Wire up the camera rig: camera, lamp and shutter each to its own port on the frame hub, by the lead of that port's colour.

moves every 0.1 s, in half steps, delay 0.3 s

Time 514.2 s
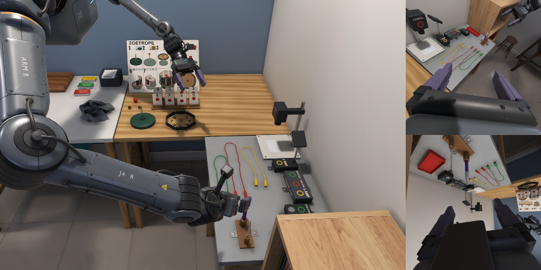C539 R523668387542561568411511545094e434578332 L493654523544552427418490444094e403579601

hold
R499500502
R499504508501504503500
R499508517504508506500
R500512530509514510500
R499516539512520514500e487530514
R495520546512526518500e479540519
R493522551515534522500e475544522
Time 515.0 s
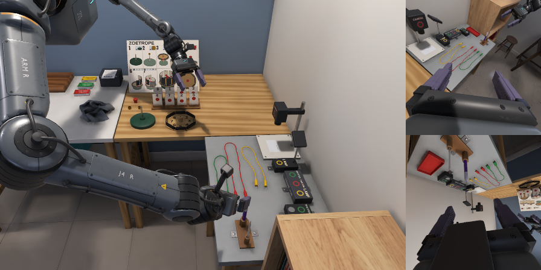C539 R523669389542561567412508547094e433579333 L493654523544552427418490444094e403579601

R492524553519540526500e469546526
R487524549522546529500e460550531
R484524541523554532500e451552533
R479526528525562537500e440552537
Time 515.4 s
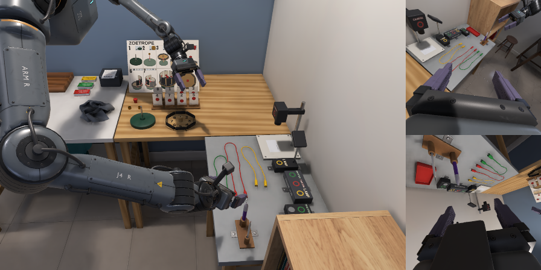C539 R523672398546560565421495561094e429587337 L493654523544552427418490444094e403579601

R473526512529570539500e430550541
R464528493530576541500e420544544
R451532472529582543500e412538547
R438534451527588542500e402530549
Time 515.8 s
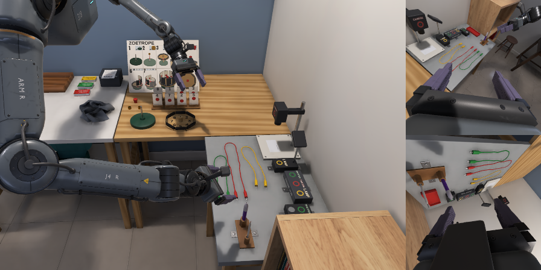C539 R519678408556563554460463584094e419599344 L493654523544552427418490444094e403579601

R421536431525594543500e397520551
R401536411523598543500e396510553
R385534398519600541500e396498555
R365532389514600539500e398488554
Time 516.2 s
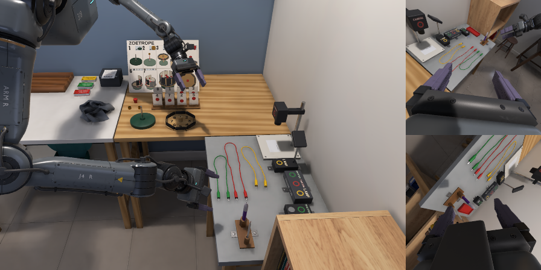C539 R509685402561572532529442576094e400607354 L493654523544552427418490444094e403579601

R350524387508598536500e401480553
R337512388503596534500
R332500395497592532500
R333490403494586528500e426462544
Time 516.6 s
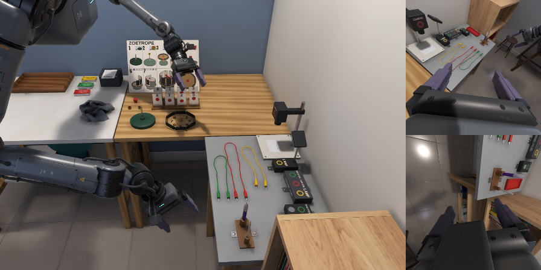C539 R483692380548588501586453521094e376607366 L493654523544552427418490444094e403579601

R340482417490576524500e436460538
R354474430487566520500e444462533
R372472444488558519500e456466527
R395472457487546514500
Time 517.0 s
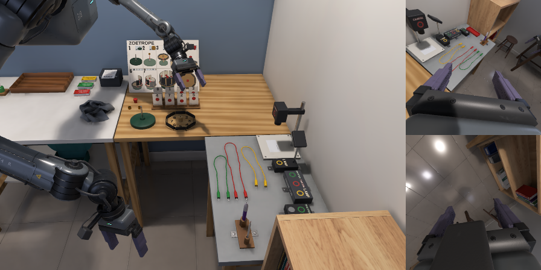C539 R446693357517596477587474457094e357599377 L493654523544552427418490444094e403579601

R420474468489534510500
R445482481492522508500
R474490491496512505500
hold
